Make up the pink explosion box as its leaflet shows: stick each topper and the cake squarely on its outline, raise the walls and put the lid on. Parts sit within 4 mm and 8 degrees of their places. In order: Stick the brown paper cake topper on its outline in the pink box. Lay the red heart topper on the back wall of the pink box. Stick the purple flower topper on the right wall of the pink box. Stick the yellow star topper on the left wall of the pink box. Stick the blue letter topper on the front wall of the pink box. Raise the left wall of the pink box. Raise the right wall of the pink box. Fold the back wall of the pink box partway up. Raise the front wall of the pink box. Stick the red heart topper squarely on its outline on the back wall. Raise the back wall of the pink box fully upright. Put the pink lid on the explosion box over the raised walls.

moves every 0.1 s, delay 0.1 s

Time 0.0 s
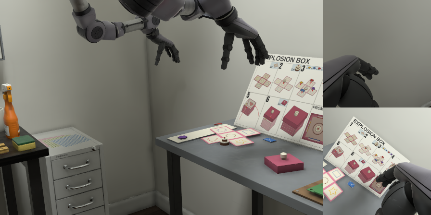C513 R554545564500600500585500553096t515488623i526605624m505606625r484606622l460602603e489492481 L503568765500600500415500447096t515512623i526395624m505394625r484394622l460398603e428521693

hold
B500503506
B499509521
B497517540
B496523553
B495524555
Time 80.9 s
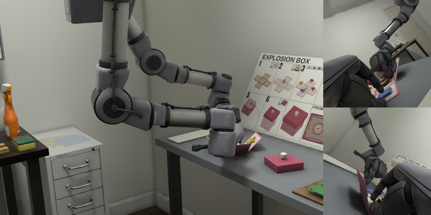C513 R545614579518576562521436573000t516541623i521558625m505543574r489540566l473538560e465558512 L549613609504577436495564577000t515465624i521442626m505457575r489460566l473462560e487549634

Rt499491503 L500497493
Rt499491503 L499493494
Rt499490503 L500489496
Rt498489503 L500488497t502496499
Rt498488503 L499489496t502495499
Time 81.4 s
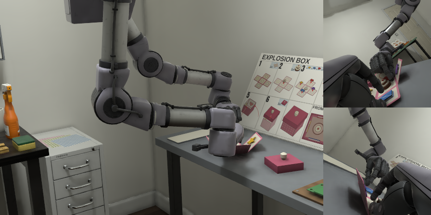C513 R545614579518576562521435573000t516540623i521558625m505543574r489540566l473538560e465558512 L550611606504577437495563577004t514469625i521442626m505457575r489460566l473462560e484551632

Rt498487503 L499491496t502494499
Rt498486503 L499491495
Rt498485503 L499492494t502494498
Rt498485503 L499490492
Rt497484502 L499490490
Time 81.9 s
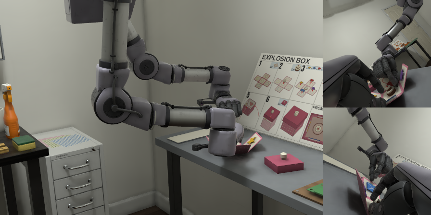C513 R545614579518576562521435573000t516539624i521558625m505543574r489540566l473538560e465557512 L550605605504577437495563577001t515466625i521442626m505457575r489460566l473462560e481552631

Rt497483502 L499489487
R498504499 L499488483
Rt497483503 L500488479t501500500
Rt497483503 L500491477t500501501
Rt497482503 L500494476t500502501
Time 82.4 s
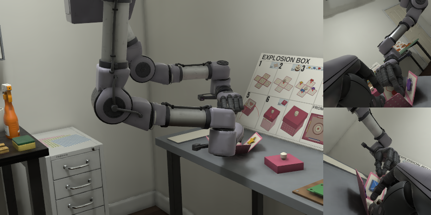C513 R545614580518576562521435573000t516538623i521558625m505543574r489540566l473538560e465558512 L550599599504577436495564577000t516461623i521442626m505457575r489460566l473462560e477554626

Rt497482504 L501497477t499502501
Rt497481504 L501501480t499502501
L500503483
Rt497480503 L500503488
Rt497479503 L500501495
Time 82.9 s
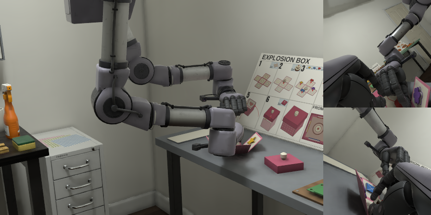C513 R545613579518576562521435573000t515538624i521558625m505543574r489540566l473538560e465557512 L551598588504577436495564577000t515464625i521442626m505457575r489460566l473462560e477555618

R499503499 L500494502
R499502500 L499488508
R499499501t496479503 L498486514
R500495499499500501500t496480502 L499489518500499502500
R505482494497501509500 L504493516501495509500
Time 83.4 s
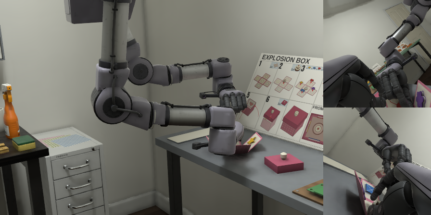C513 R546612580518576562521435573002t515534625i521558625m505543574r489540566l473538560e464557513 L551595590504577436495564577000t515465625i521442626m505457575r489460566l473462560e476555618

R512470486496502518500 L509496509501490518500
R525465475495504526500t500501500 L514499508502487523500
R534470466494505530500t502514498 L517502511503486526500
R540478460493505531500t503517498 L520505513503486527500
R542485457494504530500 L522506514503485527500
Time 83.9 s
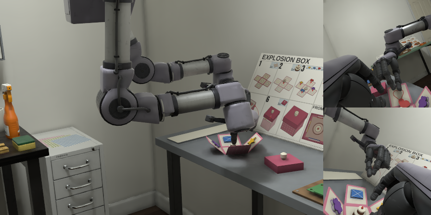C513 R554600571494583556544452576013t513523626i521558625m505543574r489540566l473538560e471558509 L555593596490578438463555575000t515465625i521442626m505457575r489460566l473462560e478554623

R543492455494504530500t501506499 L522508516504485527500
R543497454494504531500 L522509516504486526500
R540502458494505532500 L520509514504486526500
R537506462493505532500 L516510512504486526500
R527510472494504527500 L511510509503488522500
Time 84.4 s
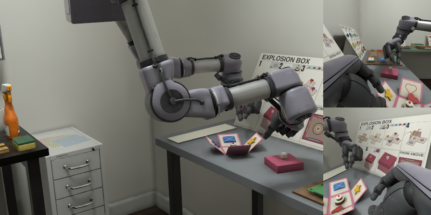C513 R574596549454575548565492576001t515535624i521558625m505543574r489540566l473538560e502554494 L565597604470571436426525562000t515465625i521442626m505457575r489460566l473462560e489549627

R516511484496502519500 L507508505502491515500
R505508493497501511500 L503505503502495509500
R501503498
R500501500499500500500 L500500500
hold
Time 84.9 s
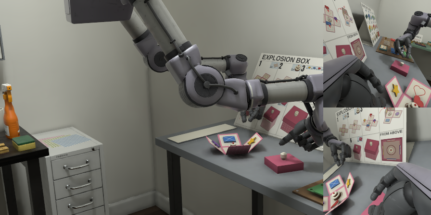C513 R581599540435561545566518573001t515535624i521558625m505543574r489540566l473538560e519548496 L568600607462564433414503552000t515465625i521442626m505457575r489460566l473462560e494546628

hold
R492493507502499489500 L497492500499504491500
R483486516504497478500 L492485500498509482500
R470486528506496472500 L484486501497513476500
R463490537507496469500 L482489502496514474500
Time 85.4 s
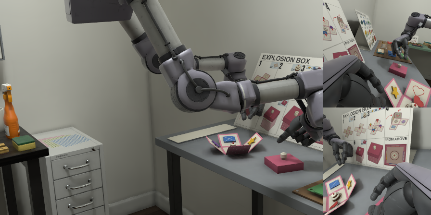C513 R579597543443569546567506574001t515535624i521558625m505543574r489540566l473538560e511551494 L567597607466568435419514557000t515465625i521442626m505457575r489460566l473462560e491548628

R459494543507496469500 L479493503496515473500
R456499545507496469500 L476497503496515473500
R457504544506496470500 L476502502496515473500
R457508543506496470500 L477505502496516472500
R460514540507496469500 L479510502496516472500
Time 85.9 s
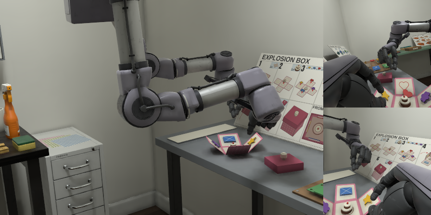C513 R560595564482583552553463577001t515535624i521558625m505543574r489540566l473538560e479559503 L557594608485577438451549572000t515465625i521442626m505457575r489460566l473462560e481552631

R465519535507496468500 L482514502496515473500
R476523523505496474500 L488517501497512478500
R486521513503497482500 L494516500498508485500
R495513504502499491500 L499509500499504492500
hold
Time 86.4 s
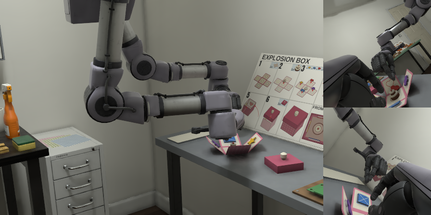C513 R545604579517578561524437574001t515535624i521558625m505543574r489540566l473538560e460557514 L550601608503577436492564576000t515465625i521442626m505457575r489460566l473462560e479552633

L499501500
R501500500
R501502500 L500501500
R501514500500499500500 L501506500
R501525500 L501511500
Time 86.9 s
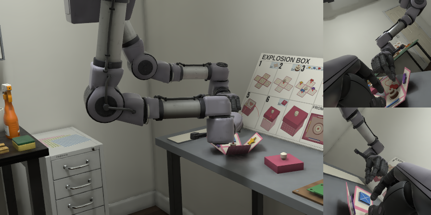C513 R545606579519577562522436573001t515535624i521558625m505543574r489540566l473538560e460557513 L549602608504576436495565576000t515465625i521442626m505457575r489460566l473462560e480552633

R501525499500499500500 L501512499500501501500
R499515497 L500511499
R499507498 L500509495
L500505491
R499502500t499494502 L500498490
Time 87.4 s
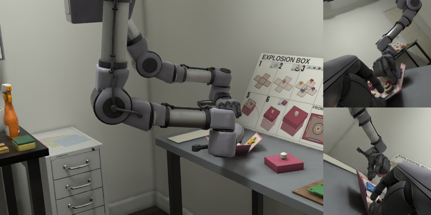C513 R545614578518576562521435573000t515540623i521558625m505543574r489540566l473538560e465557511 L550608607503576435495565576000t515465625i521442626m505457575r489460566l473462560e484551633

Rt499492502 L500491491
L500487489
Rt499491502 L500487487t500498499
Rt499490503 L499489486500500500500
Rt499489503 L499491485t501498499
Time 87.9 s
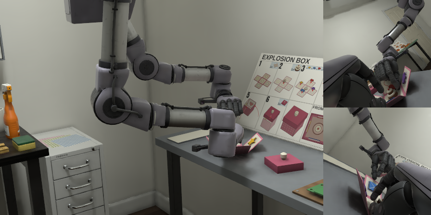C513 R545614578518576562521435573000t515540623i521558625m505543574r489540566l473538560e465557511 L550603603503577436495564577001t514466625i521442626m505457575r489460566l473462560e481552629

Rt499488503 L499493483
Rt499487503 L500494483
L499496482
Rt499486503 L499498482t500504501
Rt499485503 L499499483
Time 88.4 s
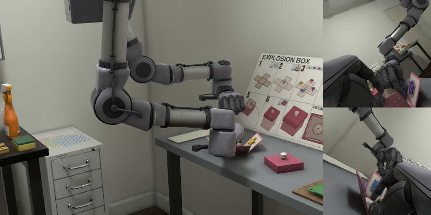C513 R545614578518576562521435573000t516539623i521558625m505543574r489540566l473538560e464557511 L551599595503577436495564577000t515461623i521442626m505457575r489460566l473462560e478554623

Rt498484503 L500499483t500504501
L500501484t500502501
Rt498483503 L500501485t500500501
R498502500t498483503 L500495492t500499500
R499500501t498482503 L499487502
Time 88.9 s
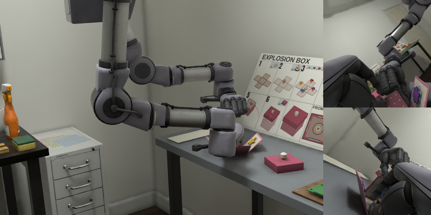C513 R545614578518576562521435573000t516538624i521558625m505543574r489540566l473538560e465558511 L551599587503577436495564577001t515466625i521442626m505457575r489460566l473462560e478554617

R499498501 L499485512
R500495500499500502500t497484503 L500488518500499501500
R505482494498501509500 L504492516501495509500
R512469487496502518500 L508496510502491518500
R524464475495503526500t500502499 L514499508503487524500
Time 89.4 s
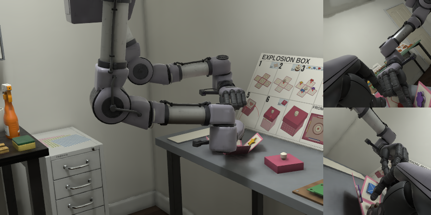C513 R546610578514578561525437574011t514524627i521558625m505543574r489540566l473538560e464557512 L551594592501577437490563577000t515465624i521442626m505457575r489460566l473462560e476555620

R535469467494504530500t502512498 L518502510503486526500
R540478461494504531500t502513498 L520505513503486526500
R542485458494504531500 L522506515504485527500
R543492456494504530500 L523507515504485527500
R543497455494504531500 L522509515504485526500
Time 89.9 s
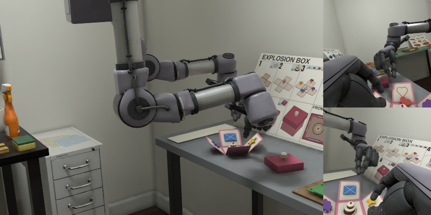C513 R561597562477582552554466577003t515533625i521558625m505543574r489540566l473538560e483558501 L559595598481576438447546571000t515465624i521442626m505457575r489460566l473462560e483552624

R541502458493505532500 L520510514504486526500
R536506463493505531500 L516510512504486525500
R526510474494504526500 L512509509503488521500
R516510484496502520500 L507508505503491516500
R506508494498501511500 L502505502502495509500
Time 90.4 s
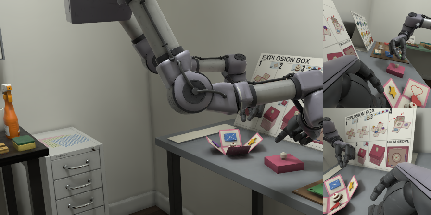C513 R580597542440565547567508574001t515535625i521558625m505543574r489540566l473538560e514550494 L568599605464566434418511556000t515465624i521442626m505457575r489460566l473462560e493547627

hold
R499501500499500500500 L499501500
hold
hold
Rt500496500i501507502
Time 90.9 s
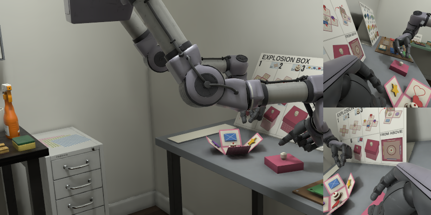C513 R581599541434560546566517573001t515535625i521558625m505543574r489540566l473538560e519548496 L568600605462564433415504552000t515465624i521442626m505457575r489460566l473462560e494546627

Rt499482502i502522504
Rt499465501i503537501
Rt500461498i503537497
Rt501470496i503525496
hold
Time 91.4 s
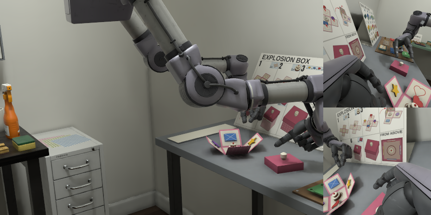C513 R581599541435560546566517573050t514503626i525593627m505543574r489540566l473538560e519548496 L568600605462564433415504552000t515465624i521442626m505457575r489460566l473462560e494546627

hold
hold
R496499493495503496500t500501500i500496501
R492497486489505492500t500505501i499493501
R488496481482508487500t500508501i499490500
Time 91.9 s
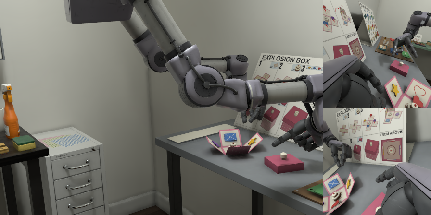C513 R581599540436563545568517572071t515488623i526604625m505543574r489540566l473538560e517548495 L568600605462564433415504552000t515465624i521442626m505457575r489460566l473462560e494546627

R488496481478511483500t500510501i499490500
R487497481476512481500t500510501i499490497
R486499481475512480500t500510496i499490492 L500500500
R487502481474512481500t500511491i499490488
R488504481474512481500t500511486i500491487
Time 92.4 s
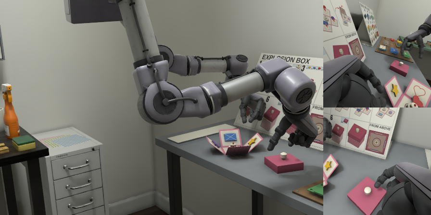C513 R576598529467591525585517551047t515503624i524586622m505543574r489540566l473538560e492556491 L568600605462564433415504552000t515465624i521442626m505457575r489460566l473462560e494546627

R488506482474513480500t500510487i499491492
R487508482474512481500t500510492i499491496
R488509483478509485500t500508497i500497499
R491509485484506489500t500503499i500497500
R495507490491503494500t500502500i500499500
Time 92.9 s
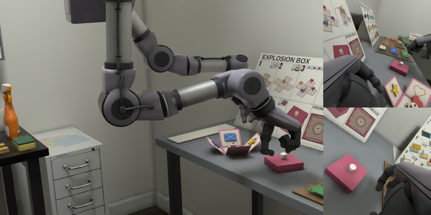C513 R571601517501599487596502527023t516519608i523572609m505543574r489540566l473538560e468558508 L568600605462564433415504552000t515465624i521442626m505457575r489460566l473462560e494546627

R498504497t500503499i499495499m500500499r500500499l500500499
Rt500500501i500499500m500501500r500500499l500499500
Rt500501500i500499500m500501500l500499500
Ri500501500m500500501r500500501l500500501
Rr500500501
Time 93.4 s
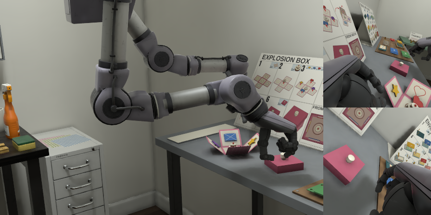C513 R571603515506598480597499524020t516522609i523569609m505544574r489540565l473537559e465558511 L568600605462564433415504552000t515465624i521442626m505457575r489460566l473462560e494546627

Ri500501500
R500500499
hold
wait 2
B500501500
B498507503
